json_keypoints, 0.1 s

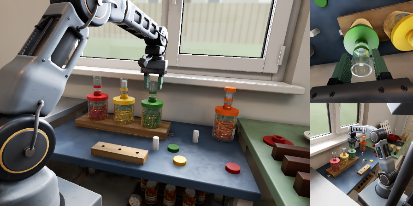R 566 -49 203, -1 0 -100, -18 98 0, 42. Base. Camera -116 -356 338, 88 38 -27, 41 -91 5
{"arm": {"points": [566.7, -49.3, 323.1, 571.6, -79.6, 203.1, 560.3, -18.8, 203.2]}, "base": [0.0, 0.0, 0.000]}

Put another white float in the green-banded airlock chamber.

{"arm": {"points": [567.2, -49.3, 332.3, 572.1, -79.7, 212.2, 560.8, -18.8, 212.3]}}
